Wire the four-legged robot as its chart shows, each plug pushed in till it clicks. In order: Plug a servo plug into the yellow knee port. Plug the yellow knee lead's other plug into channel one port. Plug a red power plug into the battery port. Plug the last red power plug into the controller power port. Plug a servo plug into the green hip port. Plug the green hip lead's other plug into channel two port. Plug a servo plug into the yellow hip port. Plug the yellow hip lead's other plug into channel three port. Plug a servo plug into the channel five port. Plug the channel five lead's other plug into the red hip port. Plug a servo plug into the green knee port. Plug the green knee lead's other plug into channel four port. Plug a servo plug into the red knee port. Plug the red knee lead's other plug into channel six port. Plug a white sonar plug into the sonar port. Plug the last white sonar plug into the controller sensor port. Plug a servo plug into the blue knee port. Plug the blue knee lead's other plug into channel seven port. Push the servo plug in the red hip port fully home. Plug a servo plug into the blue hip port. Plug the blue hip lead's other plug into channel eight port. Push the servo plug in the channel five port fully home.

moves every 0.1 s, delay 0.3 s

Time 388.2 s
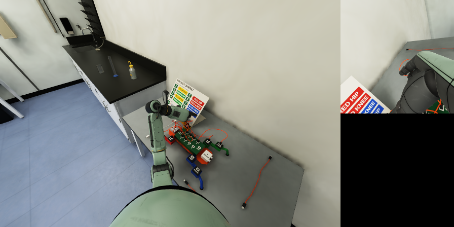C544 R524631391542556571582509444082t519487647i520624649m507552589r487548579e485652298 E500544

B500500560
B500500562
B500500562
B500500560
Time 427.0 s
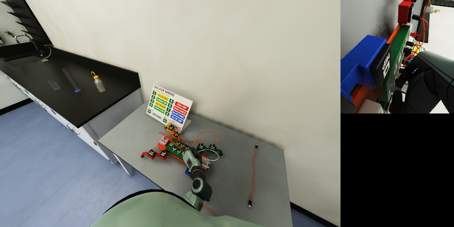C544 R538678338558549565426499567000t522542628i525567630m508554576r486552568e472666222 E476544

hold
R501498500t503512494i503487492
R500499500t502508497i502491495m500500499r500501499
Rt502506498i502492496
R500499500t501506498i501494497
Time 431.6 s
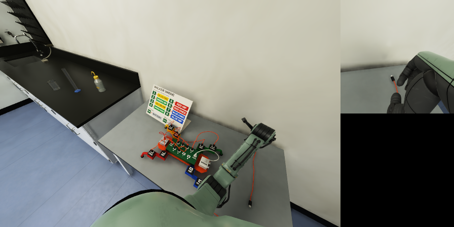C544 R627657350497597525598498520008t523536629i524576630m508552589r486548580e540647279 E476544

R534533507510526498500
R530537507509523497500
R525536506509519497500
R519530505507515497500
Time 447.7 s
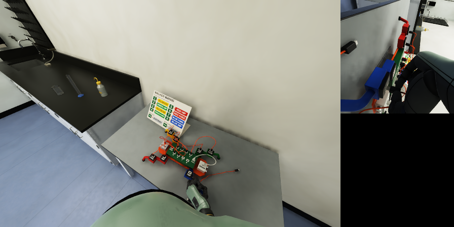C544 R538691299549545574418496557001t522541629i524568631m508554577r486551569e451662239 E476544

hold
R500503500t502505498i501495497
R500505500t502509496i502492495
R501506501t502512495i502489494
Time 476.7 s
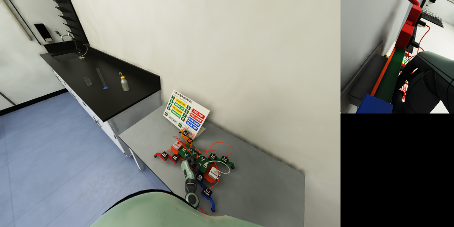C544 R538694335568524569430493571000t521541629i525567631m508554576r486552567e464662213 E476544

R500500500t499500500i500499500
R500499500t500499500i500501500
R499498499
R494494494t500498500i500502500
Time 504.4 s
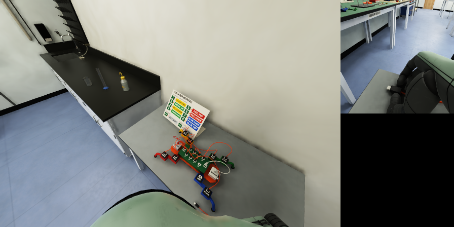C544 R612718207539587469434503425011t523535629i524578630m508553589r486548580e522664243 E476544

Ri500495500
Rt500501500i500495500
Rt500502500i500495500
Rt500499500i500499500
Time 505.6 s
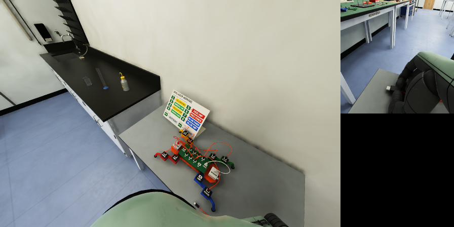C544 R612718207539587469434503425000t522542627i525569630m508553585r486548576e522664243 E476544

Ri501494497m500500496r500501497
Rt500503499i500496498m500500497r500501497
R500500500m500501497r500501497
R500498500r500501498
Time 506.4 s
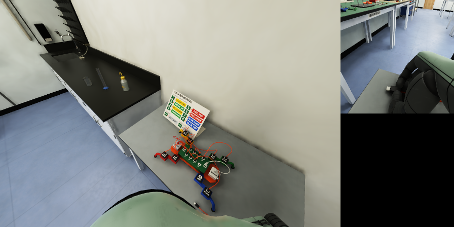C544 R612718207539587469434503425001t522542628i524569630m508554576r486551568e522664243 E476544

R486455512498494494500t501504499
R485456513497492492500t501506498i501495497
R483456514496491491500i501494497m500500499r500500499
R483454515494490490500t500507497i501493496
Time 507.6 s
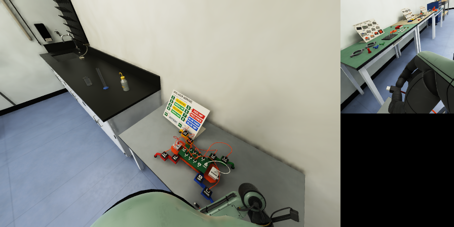C544 R598660224569565468459499409001t523542628i524569630m508554576r486551567e499669244 E476544

R509461524489495503500
R512466524490492509500
R514471522492487516500
R516476519495483521500
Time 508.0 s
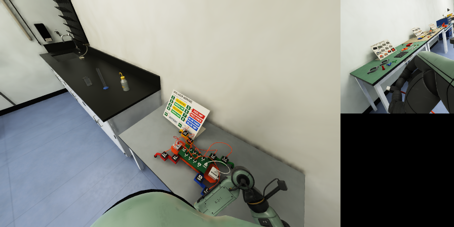C544 R598639235574554460464482408001t523542628i524569630m508554576r486551567e505668249 E476544

R517480515498479520500
R518485513501475517500t500506498
R518489510504474512500t501507497
R516492507506474506500
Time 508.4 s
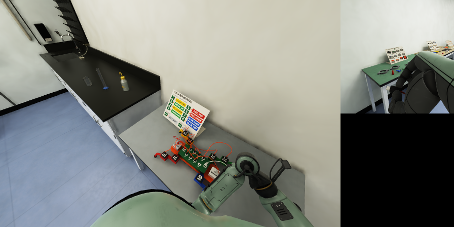C544 R604627244567566467488466407001t523542628i524569630m508554576r486551567e516664258 E476544

R515494505507475503500
R514496504507477501500
R513497504507478500500
R512497504507479500500
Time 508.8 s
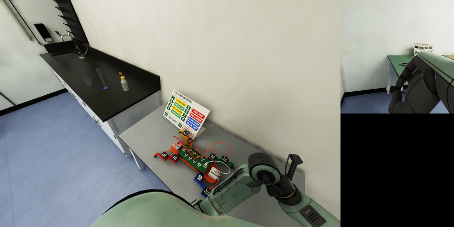C544 R612622250560580495530471409001t522542628i524569630m508554576r486551567e525661258 E476544

R513497504507479500500
R513497504507479500500
R513497504506479501500
R515496505504478503500
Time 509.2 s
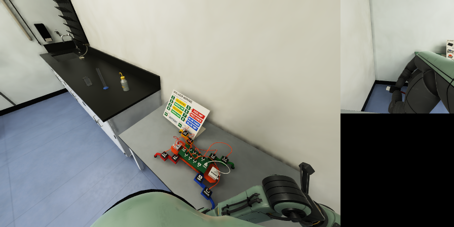C544 R618621253556580523560481422001t523542628i524569630m508554575r486551567e529661251 E476544

R516496506502476504500
R518495507500474504500
R520494508497471504500
R521492509494469502500
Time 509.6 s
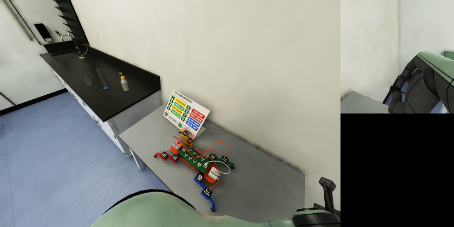C544 R623619257542579545582487444001t523542628i524569630m508554575r486551567e536658243 E476544

R522491511492469499500
R521491513491470497500
R520491514491470495500
R520492515491470493500
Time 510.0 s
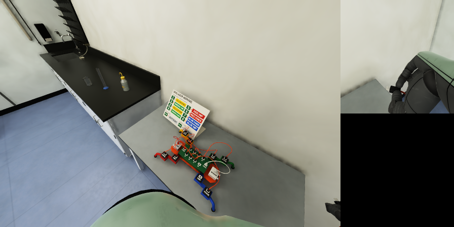C544 R631617261516583553598490485001t523542628i524569630m508554575r486551567e550649235 E476544

R519492515491471492500
R518492516492471490500
R516492517492471488500
R515492517493471487500
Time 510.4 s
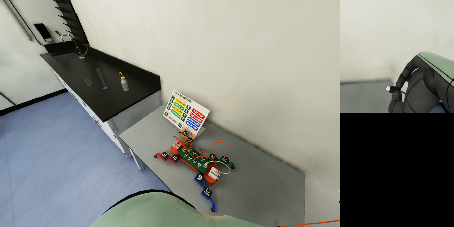C544 R639613266499590543593485533001t523542628i524569630m508554575r486551567e563637232 E476544

R514492517494472486500
R512492517495472485500
R511492517497473484500
R509493517498473483500
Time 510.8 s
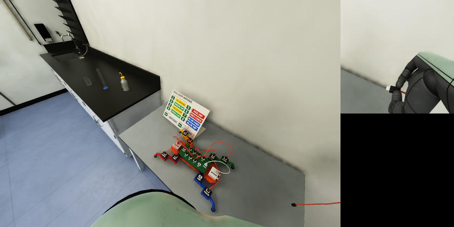C544 R646609273499596529565479573001t523542628i524569630m508554575r486551567e573625234 E476544

R505494515499473482500
R501495512500474480500
R498497508501476479500
R494501505503478478500
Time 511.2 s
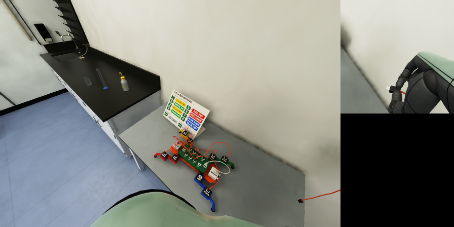C544 R652606280510596525523473594001t523542628i524569630m508554575r486551567e579615238 E476544

R491506503506479476500
R488509501507480475500
R485510498507482475500
R482512495507483475500
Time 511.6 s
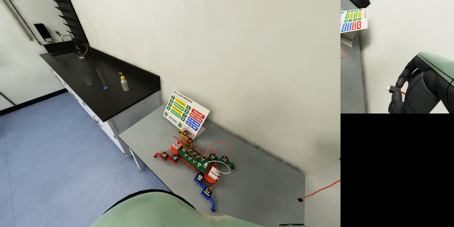C544 R652605285530589534478472593001t523542628i524569630m508554575r486551567e580614238 E476544

R479515494507483475500
R477520494507485478500
R475526496506489483500
R473531499503493489500
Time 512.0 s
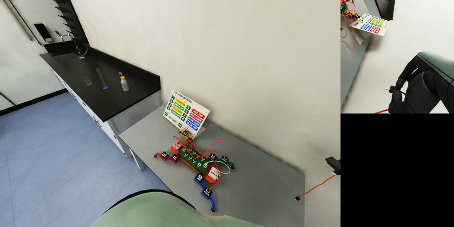C544 R647608285549569553443480580001t523542628i524569630m508554575r486551567e573626235 E476544

R471533501
R468528504500499500500
R466519506
R463512508
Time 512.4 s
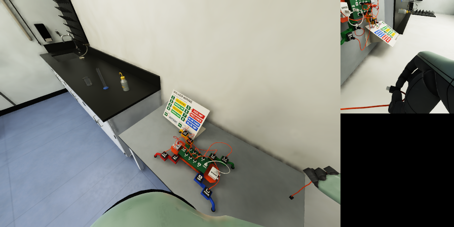C544 R636618284556549567426492567001t523542628i524569630m508554575r486551567e560640233 E476544

R459508511
R455506514
R450506516
R447507517
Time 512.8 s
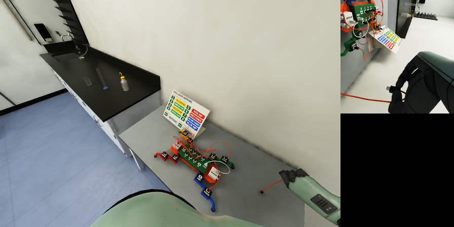C544 R621628287556549567426493567001t523542628i524569630m508554575r486551567e547651235 E476544

R447510517
R449516517
R451524515
R454532513t500505498
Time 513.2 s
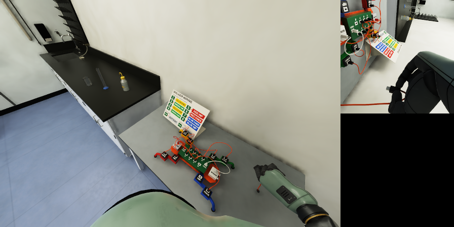C544 R599630294556549567426493567001t523542628i524569630m508554575r486551567e531660238 E476544

R457537512t500506498
R460540510t500504499i501495497
R461541510t500503500i501496498
R462541510t500504499i501495497
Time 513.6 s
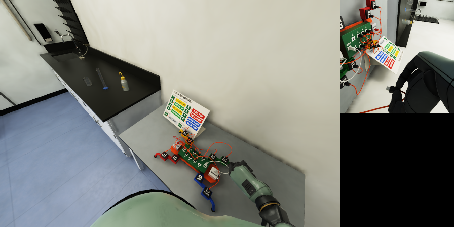C544 R578641301556549567426493567001t523542628i524569630m508554575r486551567e507668241 E476544

R463539509t500503499i501496498
R466537508t501504498i501495497
R470534507t501505498i501494497
R475532506t501506498
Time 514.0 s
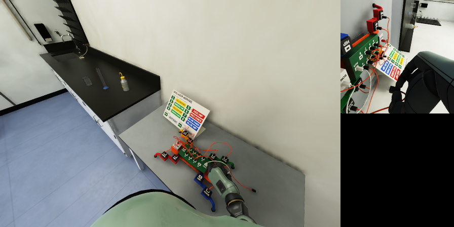C544 R560659306556549567426493567001t522541629i525569630m508554575r486551567e478669238 E476544

R481530504t500507497i501493496
R488528503
R495526501t501508497i502492496
R498518500t501507497
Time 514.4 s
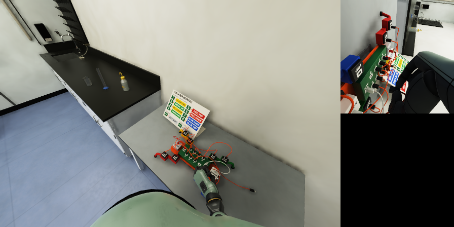C544 R547674309556549567426493567001t522541629i524569630m508554575r486551567e459665233 E476544

R500508500t501504499i501495498
hold
Rt500503499i500496498m500500501r500500501
hold
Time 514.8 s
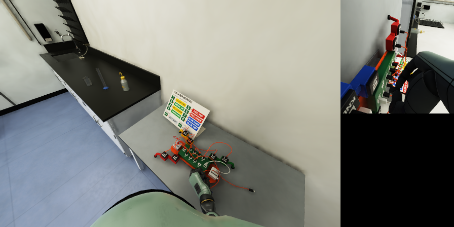C544 R544685310555549567426492567000t522542629i525569630m508554575r486551567e454663231 E476544

R500502499501501500500m500500502
R499508498503502499500r500500501
R498511498503503499500
R499509499502502500500
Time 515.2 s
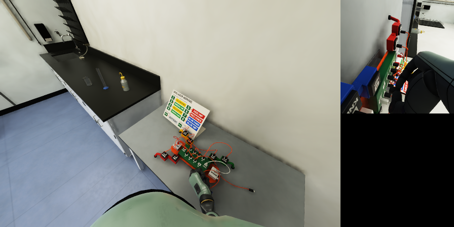C544 R544686310555549567426492567001t522542629i524569631m508554576r486551568e454663231 E476544

R500507500
R501505500
R500503500
R500502500
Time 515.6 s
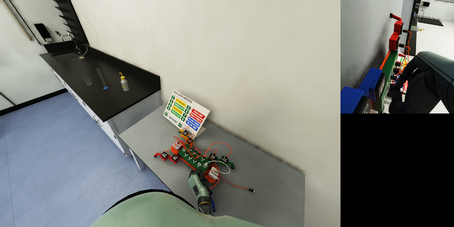C544 R543689309558546567428490569001t522541629i524569631m508554577r486551569e451662231 E476544

R499502500
R500502500
R500502500
hold
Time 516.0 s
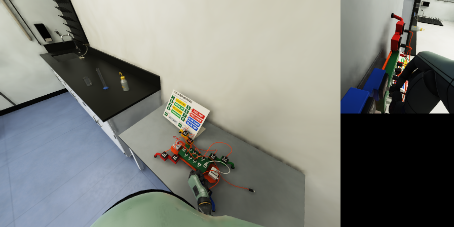C544 R543691309558546567428490569001t522541629i524569631m508554578r486551569e451662231 E476544

hold
R500503501t502505498i501495497
R500505501t502508497i502492496
R501506500t502511495i502489494m500500499
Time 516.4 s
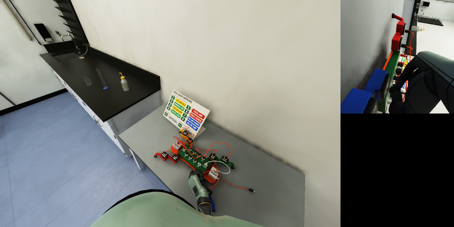C544 R543692309558546567428490569001t522542629i524569631m508554578r486551569e451662231 E476544

R501506501t503512495i502488494r500500499
R501507501t503513494i502487493
R501507501t504513494m500500499
hold
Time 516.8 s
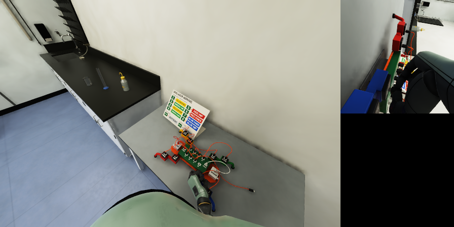C544 R544693309558546567428490569000t521542628i525569630m508554577r486551569e452662231 E476544

hold
hold
R500501500t502507497i501493496
R500500500t499500500i500499500
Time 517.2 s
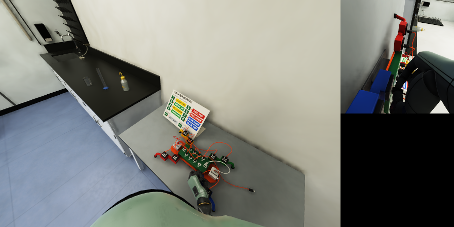C544 R544694310558546567428490569000t520542628i524569631m508554576r486551568e452662231 E476544

Rt500499500i500501500
R500499500
R500494500500499500500t501499500i500502500
R500488501499499500500t500498500
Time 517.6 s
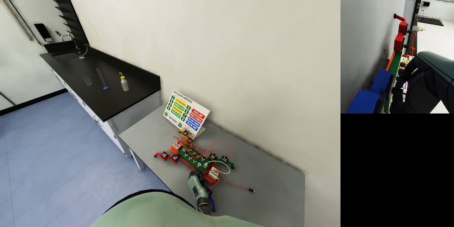C544 R543694309558546567428490569000t520542628i524569631m508554576r486551568e452662231 E476544

R502486502498498500500t500494501i499505500m500500501r500500501
R502488503497498500500t501495500i499505500m500499506r500498505
R501493502t501498500m500500507r500499506
Rt501500500m500500507r500499506
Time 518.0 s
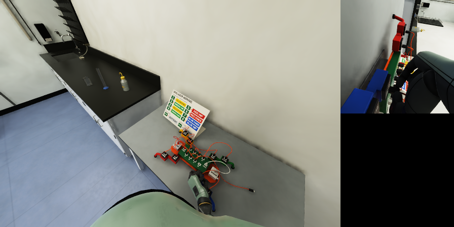C544 R543692309557547567427491568003t521540629i524571631m508554576r486551568e452662231 E476544

Rm500500507r500499506
Rt501500500m500499506r500499505
Rt501502500i501498500m500500505r500499504
R501500502t501505500i501495500m500500502
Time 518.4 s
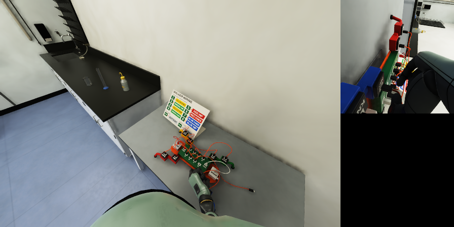C544 R544688310556549567426492567009t521536629i523576631m508553583r486550574e454663230 E476544

R502501503500499501500i500495500
R501501502t500503500i500495500
R500501501i501495500
R500503500t500502500i501494500
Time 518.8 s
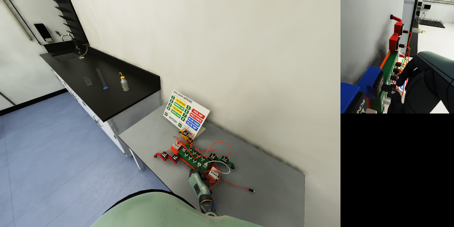C544 R544688310556549567426492567006t522538629i524574631m508553589r486549579e454663230 E476544

R500506500t500503500i501494500
R500506500t500504500i500495500
R499507500t502504500i500499499
R499508500t502505500
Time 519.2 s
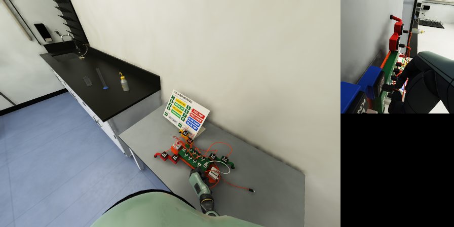C544 R544689311555549568426492566000t522542629i525567631m508553589r486548579e455663230 E476544

R499509500
Rt503504500
Rt504504500i500498499
R500506500i500498499
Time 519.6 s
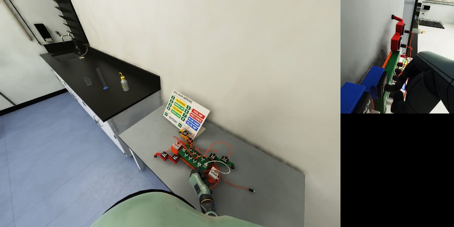C544 R545691311555549568426492566000t519545629i525566632m508553589r486548579e455663231 E476544

Rt505504500
Rt506497500i500500499
R500503500t506493500i500504499
R499499499t506488500i499509498
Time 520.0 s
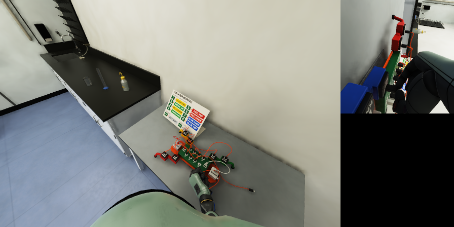C544 R545691311555549568426492566000t517547628i524568632m508553589r486548579e455663231 E476544

R494492493t507484502i499512499
R490484487500500501500t507485502i499507500
R492473488497502507500t502495501
R498469492493504515500t498502500i500499501
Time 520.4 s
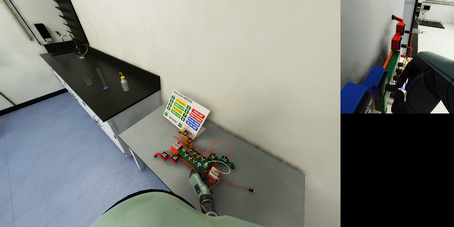C544 R544690311555549568426492566000t519543627i524572630m508553589r486548579e455663231 E476544

R507474496491506519500t497505500
R514482498491507520500
R517486499490508522500
R519489500488509522500
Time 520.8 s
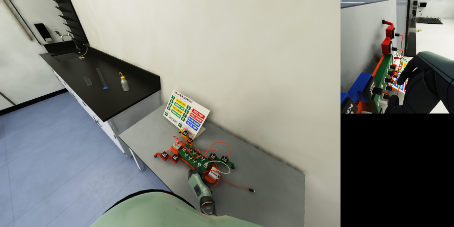C544 R541681306551558563429487569015t524531629i523579630m508553589r486548579e455663233 E476544

R521492500488511523500
R522494501487513523500
R522495501487514523500
R521496500488517522500
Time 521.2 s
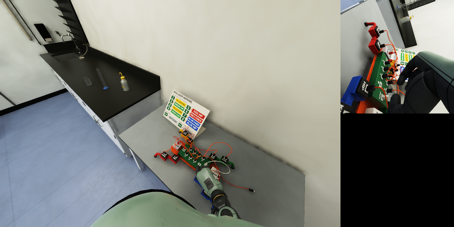C544 R547675304535581547444478580011t522534629i523578631m508553589r486548579e473668236 E476544

R521497500490520520500
R520497500492523518500
R520498499493524516500
R520499499493525515500
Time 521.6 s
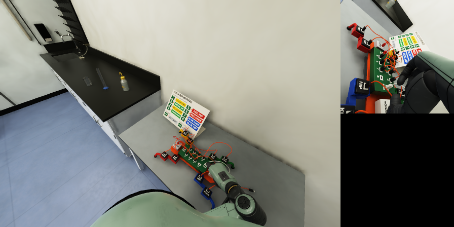C544 R556674303511596525472479594011t522535629i523578631m508553589r486548579e493669241 E476544

R520499499494526515500
R520499499494526514500
R520500498494526513500
R519500499494527512500
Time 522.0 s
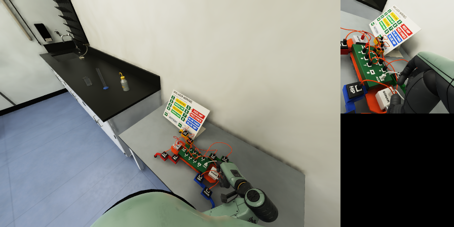C544 R564673302491599513512488599011t522535629i523578631m508553589r486548579e503668244 E476544

R518500499495528510500
R518500499495528509500
R519500499495529508500
R519500499495529507500
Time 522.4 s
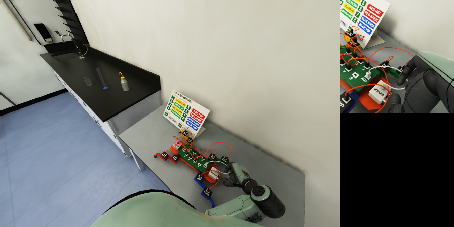C544 R572673302474596511551504586011t522535629i523578631m508553589r486548579e509667246 E476544

R518501498495529505500
R518501499495529504500
R517501499495530503500
R517503499495530502500
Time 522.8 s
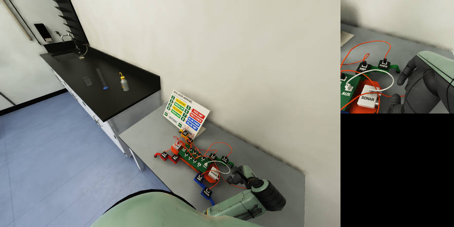C544 R581673301467593518582518555011t522535629i523578631m508553589r486548579e512667248 E476544

R518504499496530501500
R517505500496530500500
R516507500496530500500
R516509500496530499500
